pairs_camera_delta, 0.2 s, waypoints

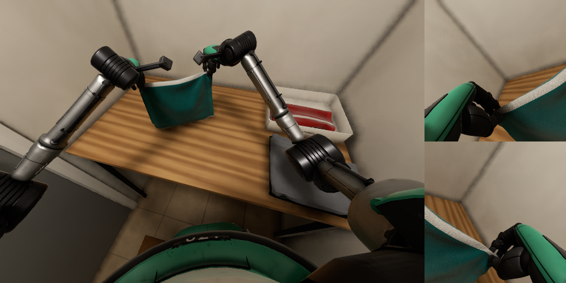R -13 -270 557, -15 28 95, -38 -90 20, 0, tips 17 44 122, 22 60 125, 3 58 125, -12 53 121, -28 56 109. L -245 -193 497, -15 27 95, 36 91 -20, 0, tips 18 -45 122, 22 -60 127, 4 -56 126, -13 -49 121, -28 -52 109. Base. Head -7 49. Camera 530, -1 -60 -80

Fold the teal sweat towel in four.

R: position x=-10 y=-26 z=+1 rotation rx=+1.6 ry=-0.8 rz=+0.6 thumb thumb_x=+3 thumb_y=+32 thumb_z=-20 index index_x=-3 index_y=-22 index_z=-9 middle middle_x=+2 middle_y=-10 middle_z=-5 ring ring_x=+0 ring_y=+0 ring_z=+0 | L: position x=-9 y=-25 z=+0 rotation rx=+1.6 ry=-0.7 rz=+0.4 thumb thumb_x=+3 thumb_y=-33 thumb_z=-20 index index_x=-2 index_y=+28 index_z=-13 middle middle_x=+0 middle_y=+11 middle_z=-6 ring ring_x=+0 ring_y=+0 ring_z=+0 little little_x=+0 little_y=+0 little_z=+0
